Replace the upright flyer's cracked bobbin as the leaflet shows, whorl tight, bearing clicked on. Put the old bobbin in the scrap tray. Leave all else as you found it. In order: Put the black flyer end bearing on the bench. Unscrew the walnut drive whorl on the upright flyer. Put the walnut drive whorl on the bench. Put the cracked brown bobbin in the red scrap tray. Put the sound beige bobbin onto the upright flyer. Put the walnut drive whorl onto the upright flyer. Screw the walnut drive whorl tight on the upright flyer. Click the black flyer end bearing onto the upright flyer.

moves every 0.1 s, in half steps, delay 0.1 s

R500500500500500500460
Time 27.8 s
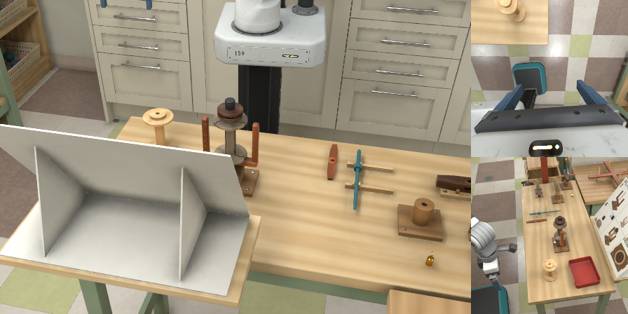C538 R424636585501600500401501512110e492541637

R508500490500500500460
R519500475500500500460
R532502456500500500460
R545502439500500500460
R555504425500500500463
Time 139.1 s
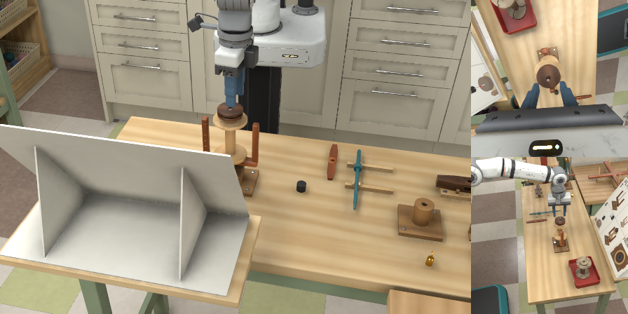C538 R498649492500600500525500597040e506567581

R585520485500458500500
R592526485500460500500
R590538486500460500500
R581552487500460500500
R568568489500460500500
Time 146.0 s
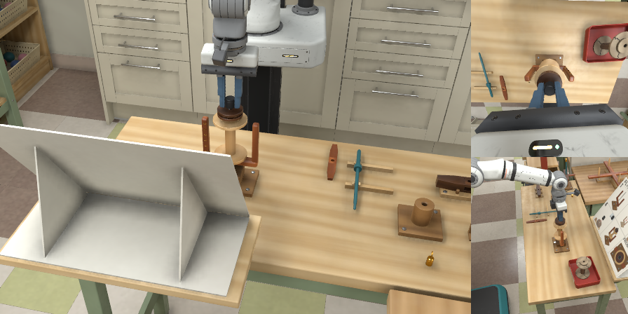C538 R492654493500600500401500512021e503567581

R501520502
R501526502502500499500
R501528502
R501520502
R501510502
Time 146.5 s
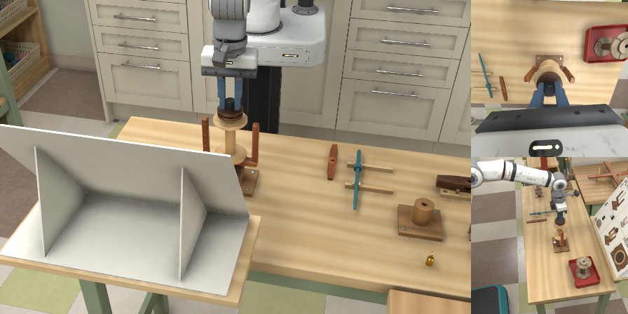C538 R492654493500600499401500512021e503567581

R501502502
R501494502
R501492502
hold
hold
R501498502
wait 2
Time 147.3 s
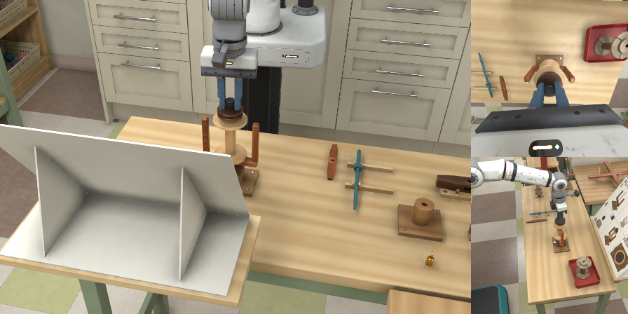C538 R492654493500600500401500512021e502567581

hold
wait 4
R500498500500500500524
hold
hold
hold
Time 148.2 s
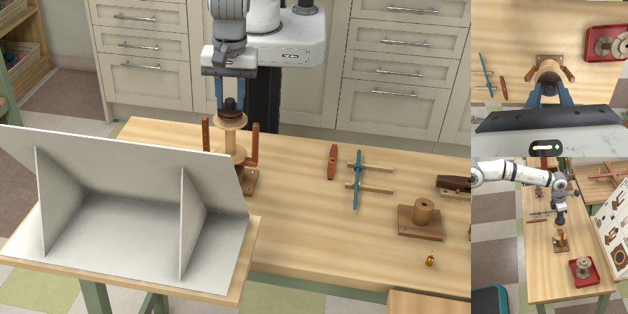C538 R492654493500600500401500512041e502567581

hold
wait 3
R501480502
R501460502
R502440506
R502436513
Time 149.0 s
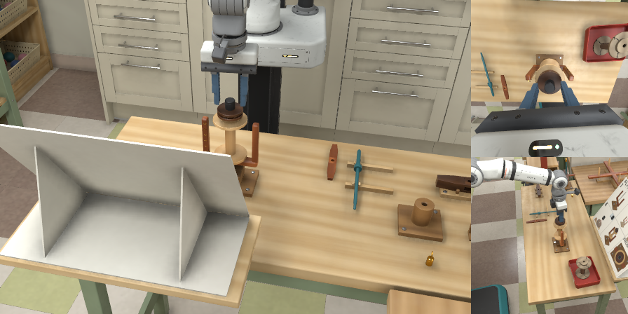C538 R493649493500600500401500512045e503566583

R503432529
R505434545
R505444553
R505456550
R504470541
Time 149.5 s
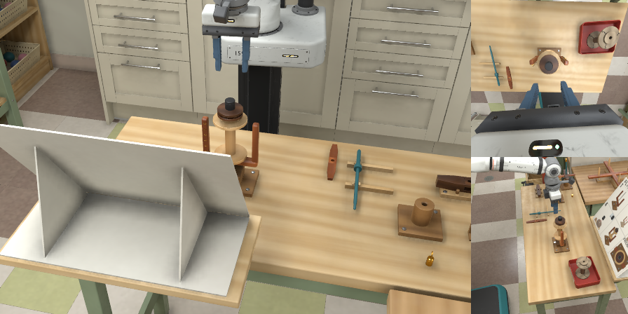C538 R494633503500600499401500512045e504556595

R503478532
R501488516
R501496504
hold
R500500500
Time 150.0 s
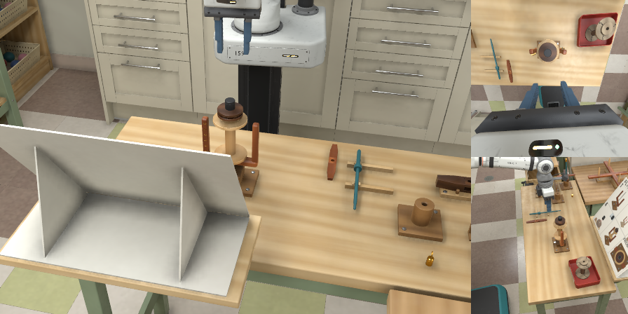C538 R494629508500600500401500512045e505553599

hold
hold
hold
hold
hold
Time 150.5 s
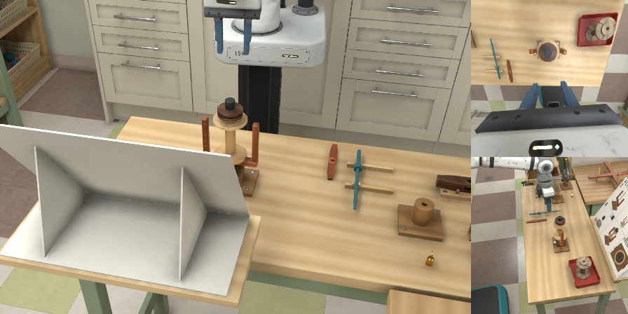C538 R494629508500600500401500512045e505553599

hold
hold
hold
hold
hold
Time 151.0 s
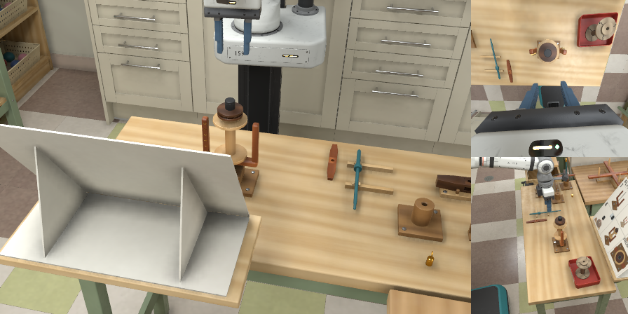C538 R494629508500600500401500512045e505553599

done
